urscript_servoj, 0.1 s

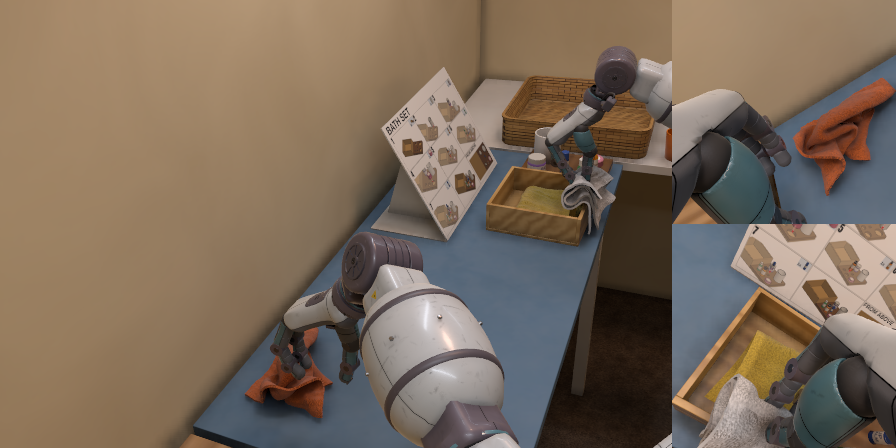R joints 5 53 27 113 56 -87 7, 493 -589 919, -25 2 -97, 97 -7 -25, 3, tips 21 37 154, 35 60 154, 5 61 155. L joints 71 45 -57 106 37 -77 51, 759 193 940, 0 1 -100, -100 0 0, 52, tips 21 -22 153, 30 -94 155, 6 -94 155. Torso joints 500. Camera 343 943 1693, 38 -77 -50, -91 -40 -8
servoj([0.0850, 0.9271, 0.4701, 1.9704, 0.9780, -1.5133, 0.1304]) # right
rq_move(248) # right
set_thumb([0.021, 0.037, 0.154]) # right
set_index([0.035, 0.060, 0.154]) # right
set_middle([0.005, 0.061, 0.155]) # right
servoj([1.2456, 0.7915, -0.9865, 1.8550, 0.6433, -1.3432, 0.8988]) # left
rq_move(145) # left
set_thumb([0.021, -0.022, 0.153]) # left
set_index([0.030, -0.094, 0.155]) # left
set_middle([0.006, -0.094, 0.155]) # left
set_torso([0.500])

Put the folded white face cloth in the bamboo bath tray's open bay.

servoj([0.1201, 0.9356, 0.4259, 1.9422, 0.9647, -1.4910, 0.1327]) # right
rq_move(255) # right
set_thumb([0.024, 0.067, 0.145]) # right
set_index([0.029, 0.047, 0.148]) # right
set_middle([0.006, 0.053, 0.150]) # right
servoj([1.2452, 0.7919, -0.9861, 1.8553, 0.6439, -1.3424, 0.8988]) # left
rq_move(144) # left
set_middle([0.006, -0.094, 0.154]) # left
